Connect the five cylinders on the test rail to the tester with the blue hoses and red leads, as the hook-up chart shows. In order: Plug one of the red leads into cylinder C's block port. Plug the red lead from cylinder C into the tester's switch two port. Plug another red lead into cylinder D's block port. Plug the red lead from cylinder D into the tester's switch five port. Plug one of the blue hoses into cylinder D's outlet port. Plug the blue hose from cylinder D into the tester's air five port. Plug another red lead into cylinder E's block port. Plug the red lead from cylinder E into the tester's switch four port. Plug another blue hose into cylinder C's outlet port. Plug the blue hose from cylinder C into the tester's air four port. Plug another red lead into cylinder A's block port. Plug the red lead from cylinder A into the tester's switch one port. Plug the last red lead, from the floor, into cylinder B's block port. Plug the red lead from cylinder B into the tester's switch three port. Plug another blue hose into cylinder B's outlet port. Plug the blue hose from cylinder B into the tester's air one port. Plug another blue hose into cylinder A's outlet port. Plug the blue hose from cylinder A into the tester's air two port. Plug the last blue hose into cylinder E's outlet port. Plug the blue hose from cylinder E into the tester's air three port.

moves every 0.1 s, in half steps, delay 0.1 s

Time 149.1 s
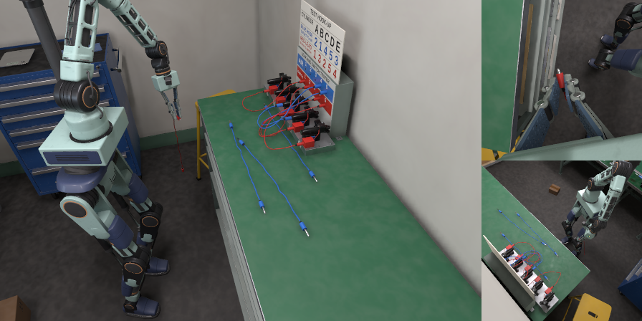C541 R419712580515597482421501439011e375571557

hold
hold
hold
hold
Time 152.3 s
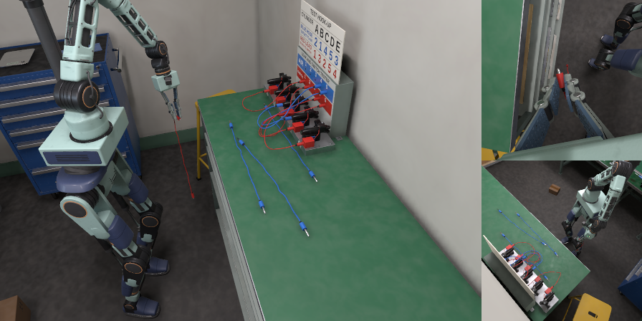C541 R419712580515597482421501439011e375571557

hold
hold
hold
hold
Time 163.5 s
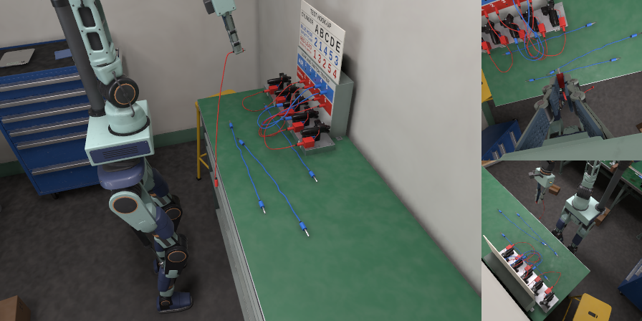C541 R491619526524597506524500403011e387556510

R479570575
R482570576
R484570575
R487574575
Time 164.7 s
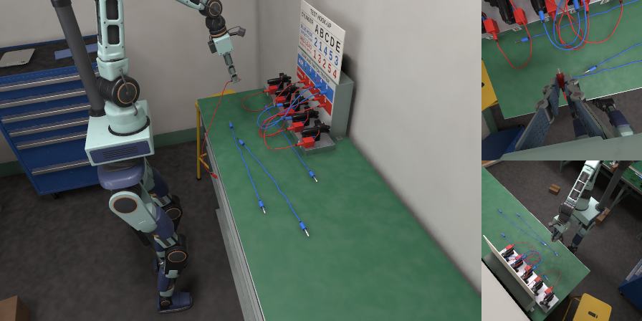C541 R486672576523597506524500403011e406559535

R508558544
R506536529
R501516513
hold
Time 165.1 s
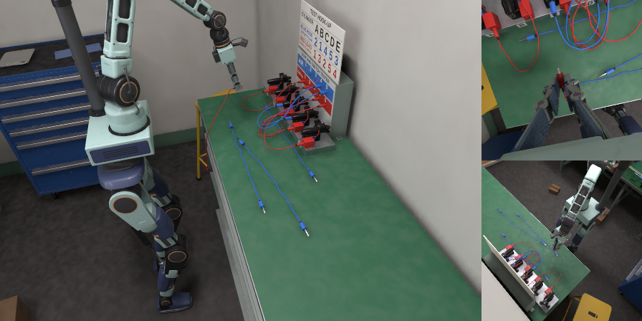C541 R487682584523597506524500403011e411562543

hold
R502500499
hold
hold
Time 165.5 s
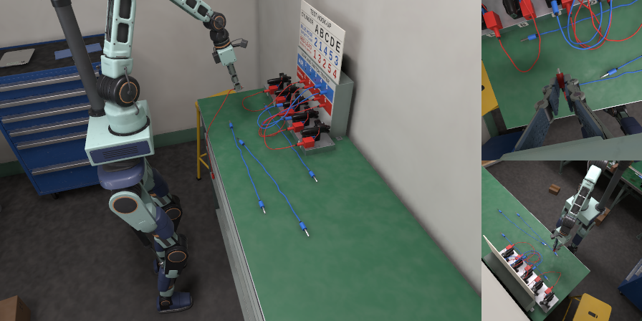C541 R487683585524597506524501403011e411562543

hold
hold
hold
hold
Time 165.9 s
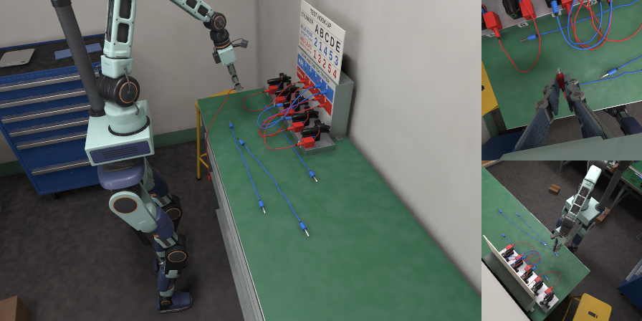C541 R487683585524597506524500403011e411562543

hold
hold
hold
hold
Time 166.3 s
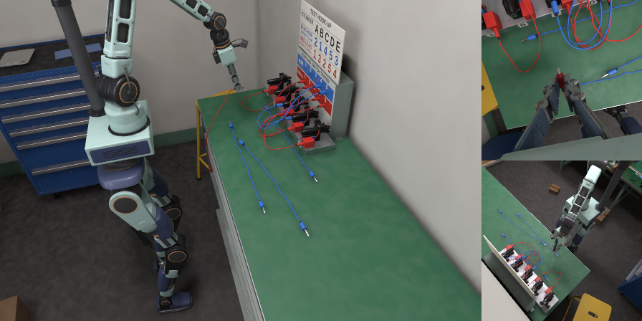C541 R487683585524597506524500403011e411562543

hold
hold
hold
hold
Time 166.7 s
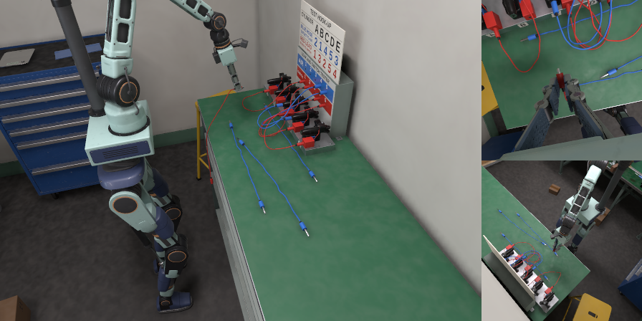C541 R487683585524597506524500403011e411562543

hold
hold
hold
hold
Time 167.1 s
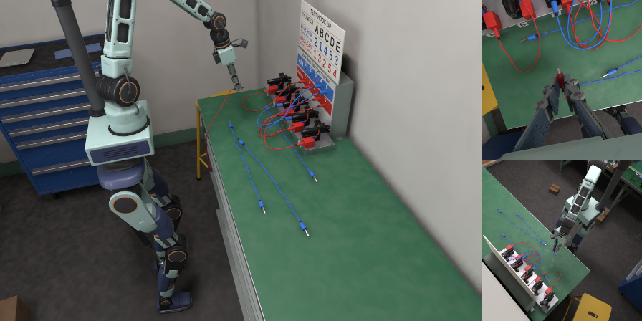C541 R487683585524597506524500403011e411562543

hold
hold
hold
hold
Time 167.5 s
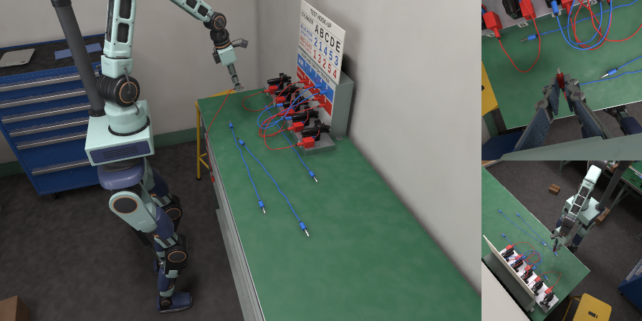C541 R487683585524597506524500403011e411562543

hold
hold
hold
hold
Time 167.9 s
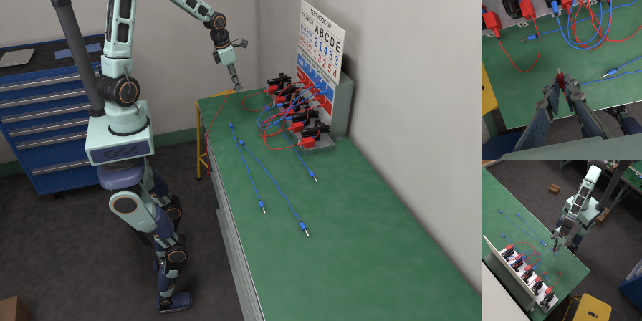C541 R487683585524597506524500403011e411562543

hold
hold
hold
hold
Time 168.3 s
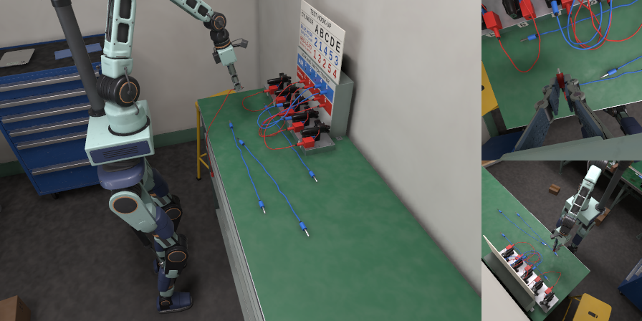C541 R487683585524597506524500403011e411562543

hold
hold
hold
hold
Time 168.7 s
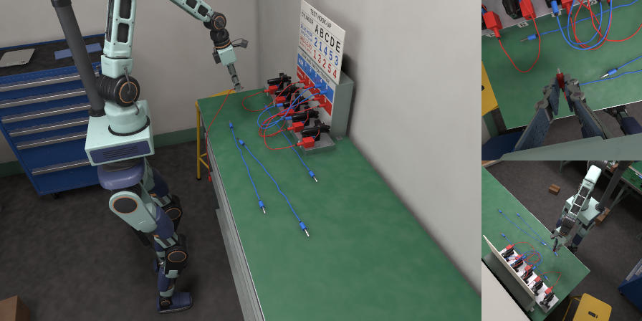C541 R487683585524597506524500403011e411562543

hold
hold
hold
hold
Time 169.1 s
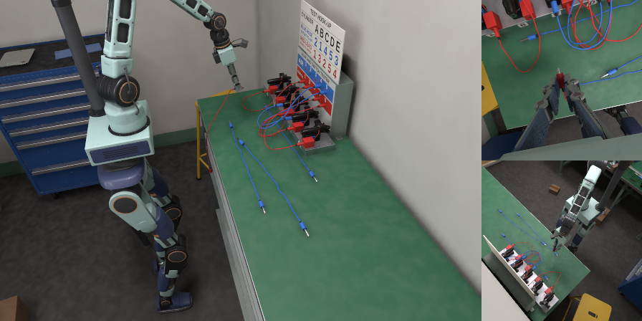C541 R487683585524597506524500403011e411562543

hold
hold
hold
hold
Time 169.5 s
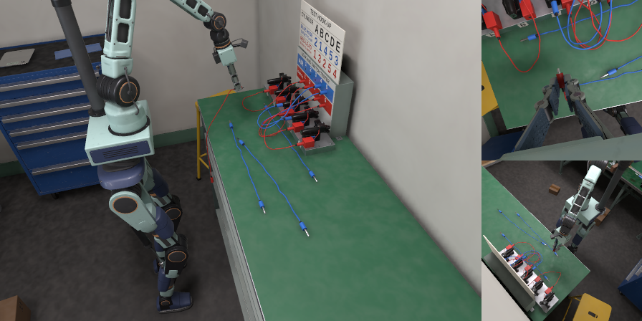C541 R487683585524597506524500403011e411562543

hold
hold
hold
hold
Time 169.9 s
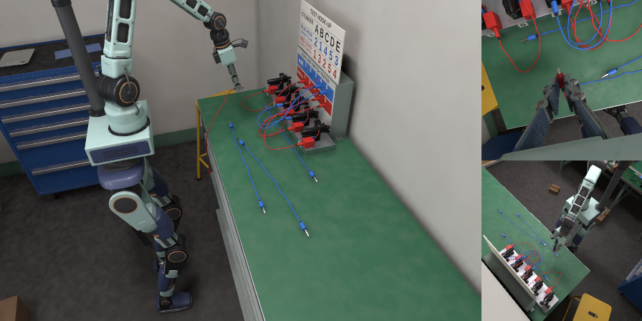C541 R487683585524597506524500403011e411562543

hold
hold
hold
hold
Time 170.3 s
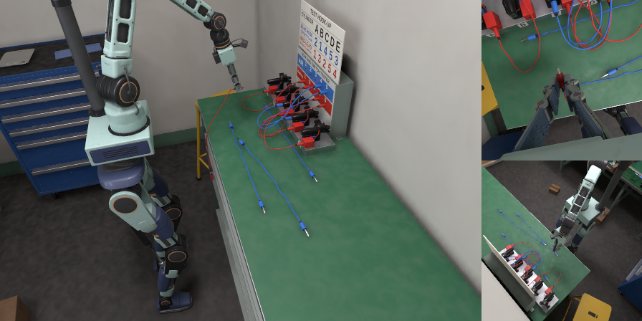C541 R487683585524597506524500403011e411562543

R505490481
R512480458
R518472433
R522466419
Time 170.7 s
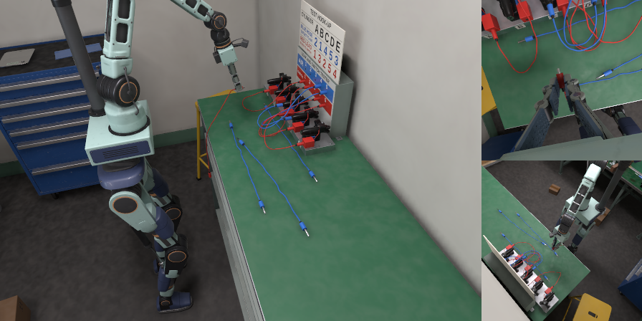C541 R489680578524597506524501403011e410561538

R525462413
R525462413
R527462412
R526464415
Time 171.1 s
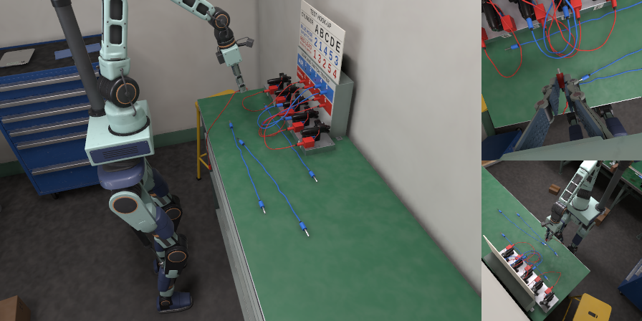C541 R494672559524597507524501403011e406558529

R525464413
R525462413
R525462413
R524464416
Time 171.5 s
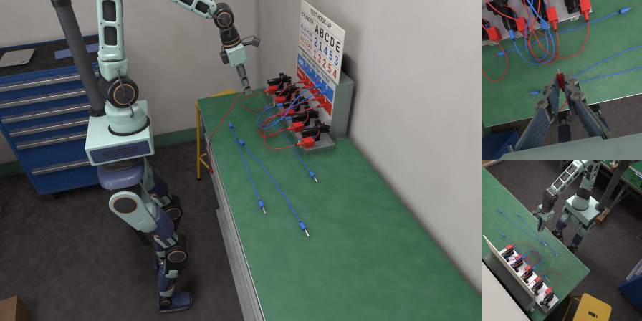C541 R499664540524597507524501403011e405557524

R527462416
R528462423
R534460436
R540456450
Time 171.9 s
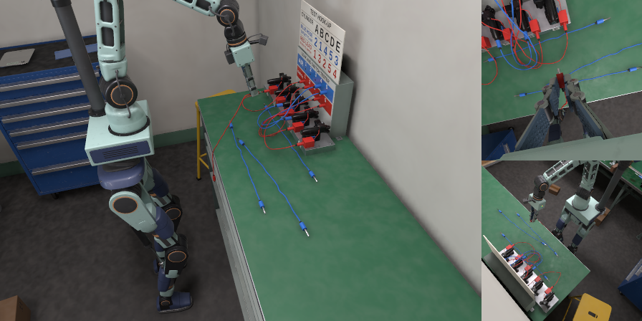C541 R504656524524597507524501403011e406558522

R543458470
R542460484
R542464496
R540466502
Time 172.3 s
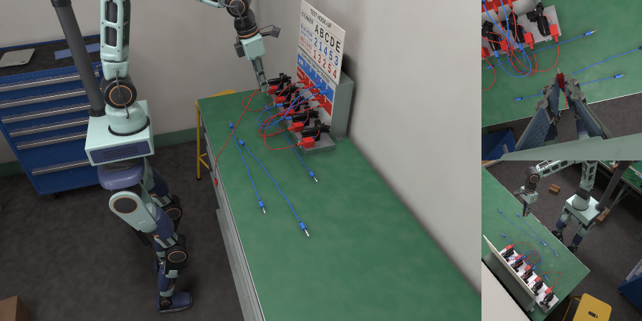C541 R513647516523597506524501403011e412559523

R539468507
R536470509
R537468508
R538468505e533514516
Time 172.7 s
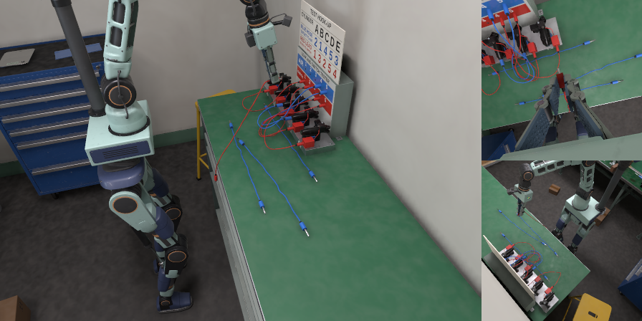C541 R522639517523597506524500403011e420562526

R536470506
R537470511
R537468508
R539468507
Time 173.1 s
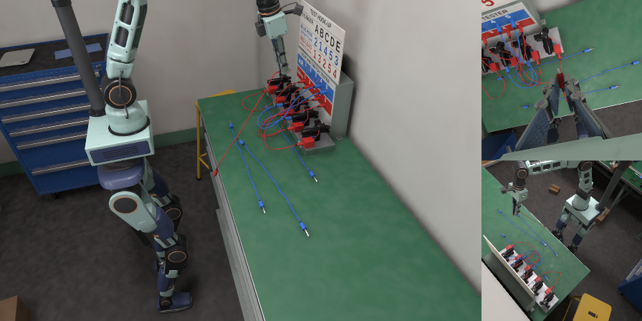C541 R530631519523597506524500403011e428566528

R536470506
R536470506
R537470508
R537470508
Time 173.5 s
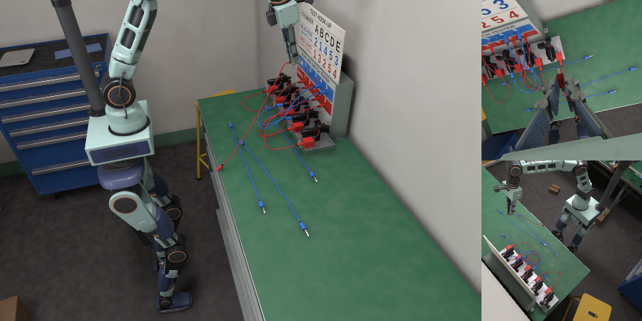C541 R537625520523597506524500403011e435569529

R534472506
R528476504
R516486504
hold
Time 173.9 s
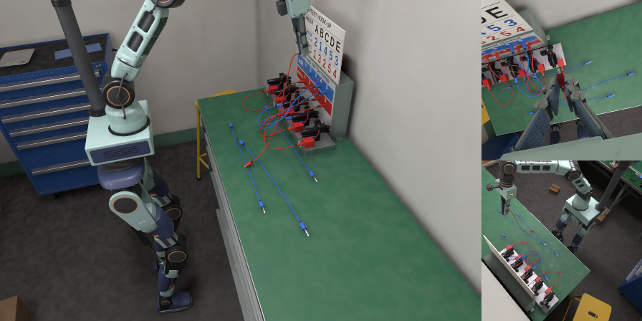C541 R544619522523597506524500403011e444575528

R500500500
hold
hold
hold
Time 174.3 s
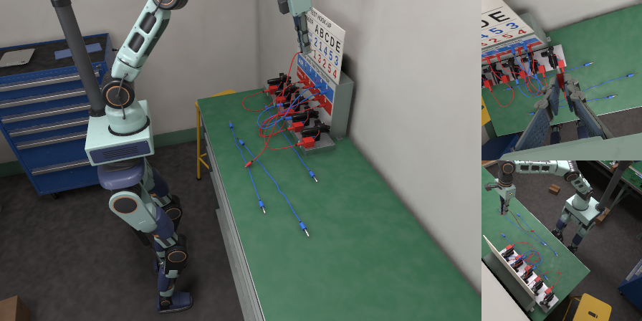C541 R545619522524597506524500403011e445576527

hold
R497500499
hold
hold
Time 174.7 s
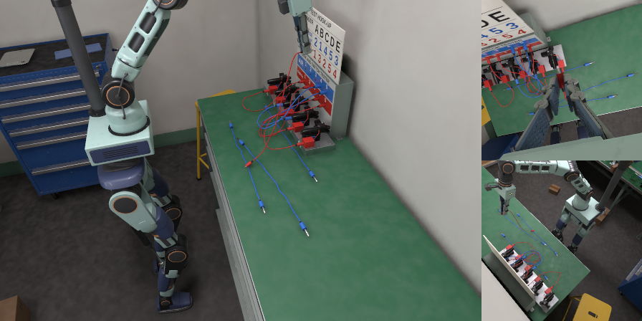C541 R545619522524597506524500403011e445576527

hold
hold
Re499498491
Re497494479
Re496494474
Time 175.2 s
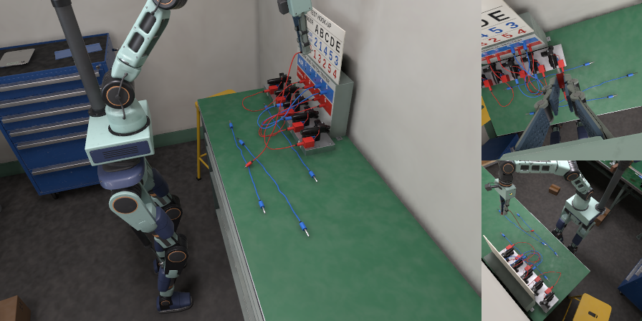C541 R545619522524597506524500403011e445576527

R500500500e497496472
Re497496472
Re498498473
Re500498472
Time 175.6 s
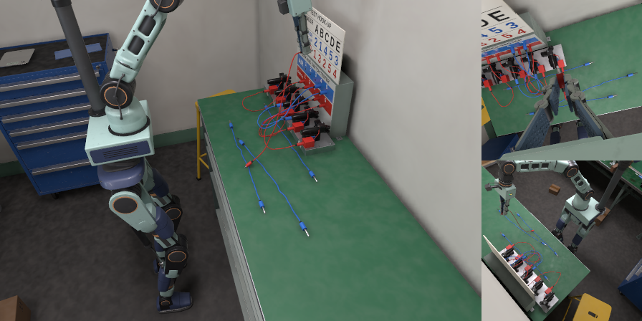C541 R545619522524597506524500403011e444574519

Re500500472
Re503502473
Re503504473
Re503504473
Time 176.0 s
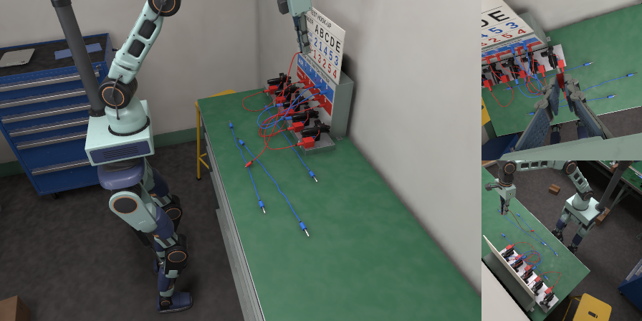C541 R545619522524597506524500403011e444575513

Re504504472
Re505506474
R498500501e505508474
Re507510473
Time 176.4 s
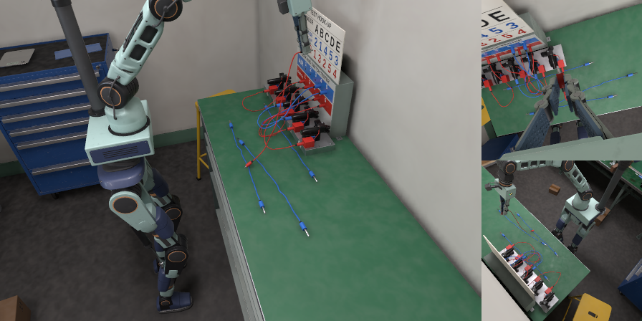C541 R545619522524597506524500403011e445575509

Re509510472
Re510512473
R500500500500498500500e511514472
Re512516474
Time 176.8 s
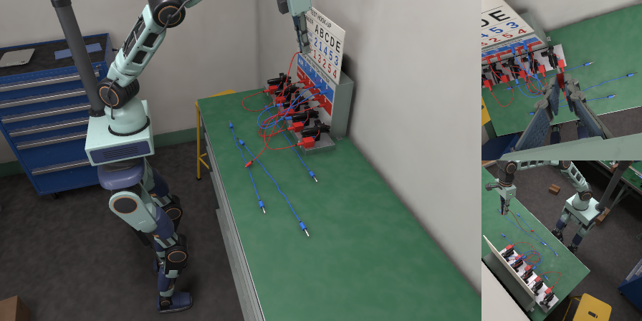C541 R545619522524597506524500403011e447579501

Re513516476
R500500500e515520475
Re516520476
Re517522478
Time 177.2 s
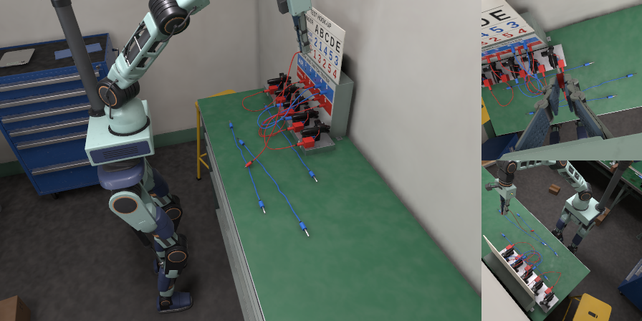C541 R545619522524597506524500403011e449581497

R501500502e517524478
R488502514e502510480
R469506530500498500500e482490481
R443508553500496500500e462472479
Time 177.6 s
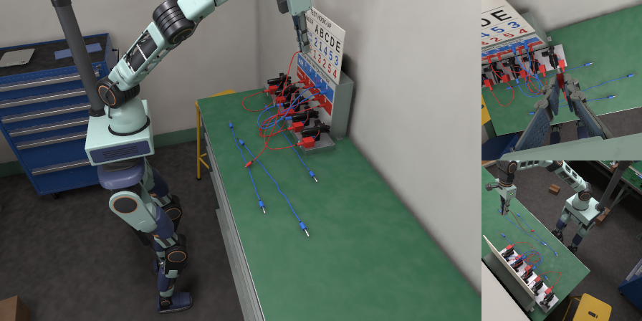C541 R544619523523597506524500403011e451585492

R426512572500496500500e451464480
R415514583500494500500e449462488
R408516587501492502500e451466496
R406520584502492503500e456470501
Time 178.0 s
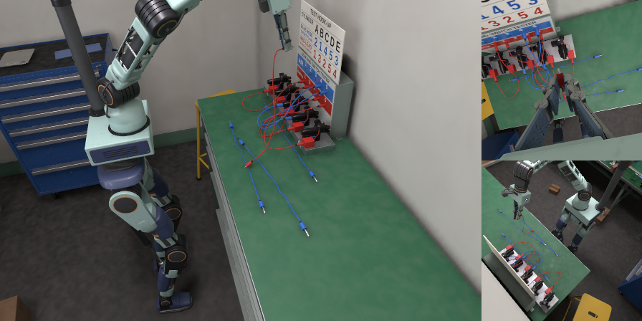C541 R527622540525597505528498404011e438576489

R405524582502492503500e458472504
R404528578502492503500e460474503
R402532574501492502500e462478502
R398538568501490502500
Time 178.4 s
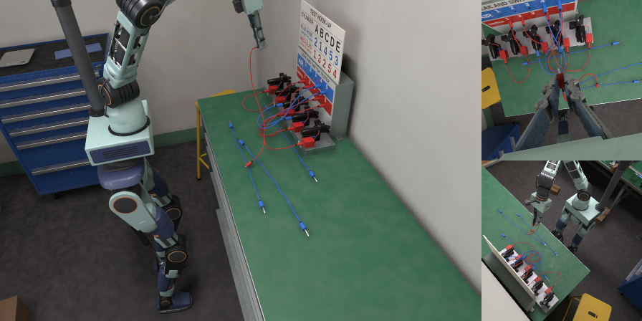C541 R509627556524597507533499406011e431571489

R397544561501488502500
R397548554502488503500
R395554551502488503500e480492493
R398558547501486502500e486496497
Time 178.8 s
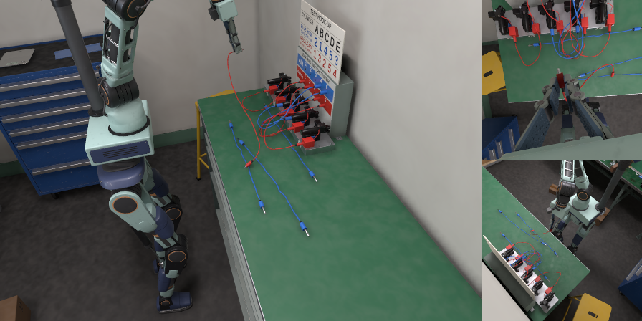C541 R484639571523597509541499409011e421566490

R403558544501486502500e489494504
R410558549501488502500e493492520
R419560555501490502500
R427564562501490502500
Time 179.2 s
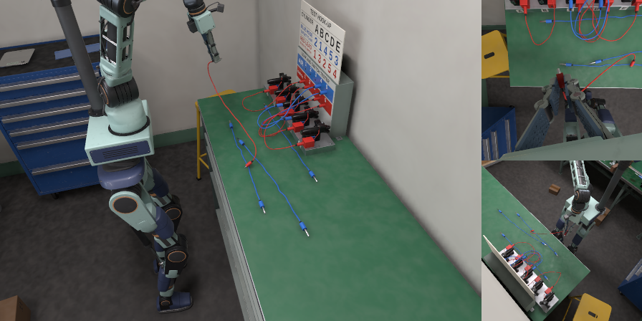C541 R463652582522597511549499413011e418564495

R438562565501490502500e499484568
R452558564501492502500e502488571
R464554561501494502500e497490576
R469550558503494501500e493494574
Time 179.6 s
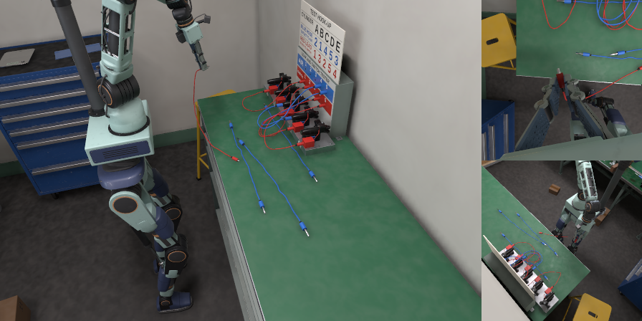C541 R451666595521597512555499416011e417561512

R471546557503494501500e511502566
R474544555503496501500e534512557
R484550559e555524561
R489560564e564536572
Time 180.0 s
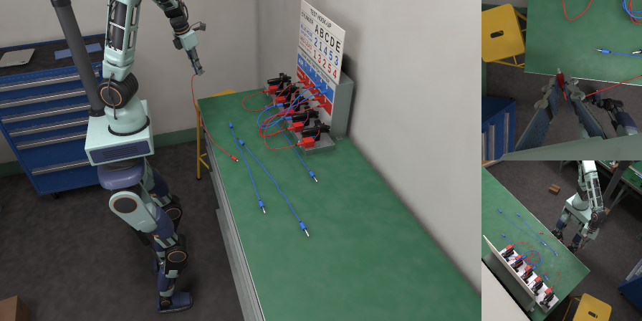C541 R445675606520597513557499418011e420562522

R530556550500504500500
R585542522500512500500
R621530500503518501500
R630526492503522501500e557538498
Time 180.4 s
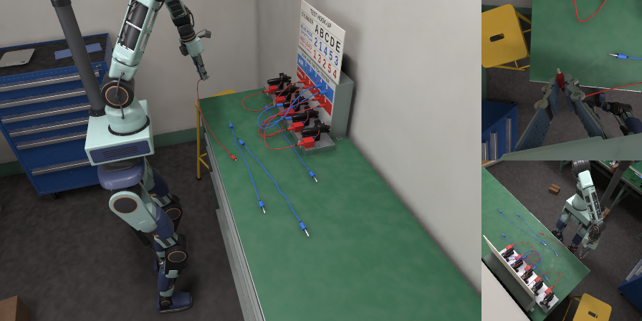C541 R455687616520597511553499415011e437572534

R631524494502522499500e558542500
R629524493499520498500e554544505
R630524492499522498500e552548509
R628526492501522497500e550550510
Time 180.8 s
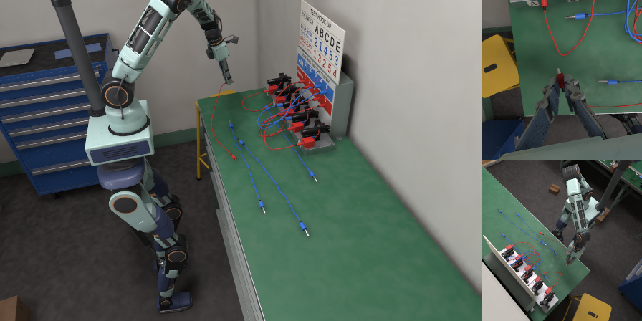C541 R483692614520598508538500408011e450582535

R620534494501518497500e547554512
R606544495501516497500e545558517
R581558499501512497500e539556519
R556568500e533552520
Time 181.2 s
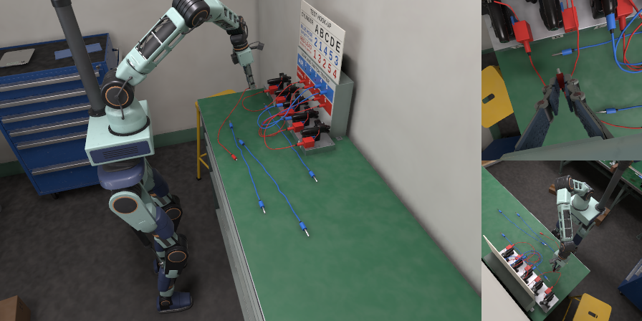C541 R508701612521598505525500403011e461595538

R541568494e526546512
R534562487
R531542477
R528516469
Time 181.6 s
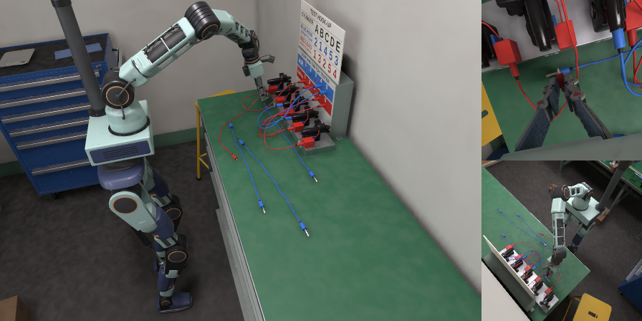C541 R516715611522597505524500403011e466604540

R518500475
R507498489
hold
hold
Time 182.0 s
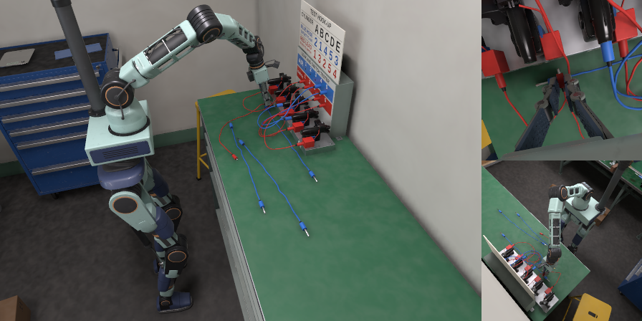C541 R519716606522597506524500403011e466603537

R500500500
hold
R503500501
R507500500498502501500
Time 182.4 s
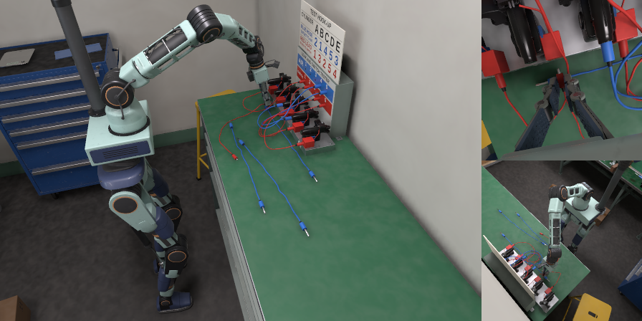C541 R520716607522597505524500403011e466604538

R510500501
R513500502
R513500502
R515498502
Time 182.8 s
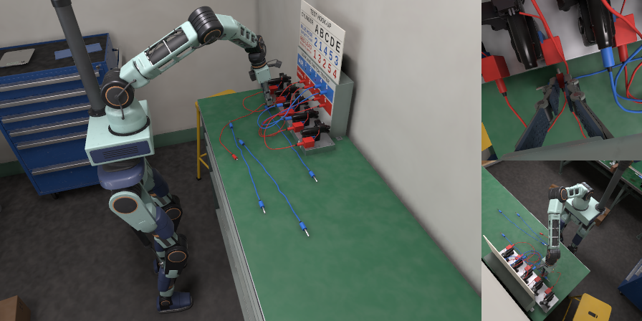C541 R522716607522597504523499403011e467605538

R516498504
R516498504
R521498504501500497500
R526498505
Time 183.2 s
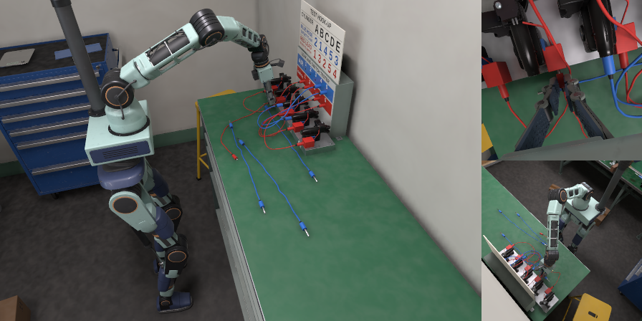C541 R525716607521598504524499403011e468608539

R526498505
R525498504
hold
hold
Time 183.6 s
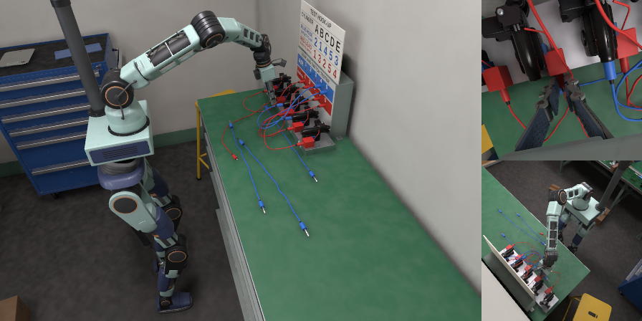C541 R526716608521598504524499403011e468609540

R505500501
R497500499
R495500499
R495500499
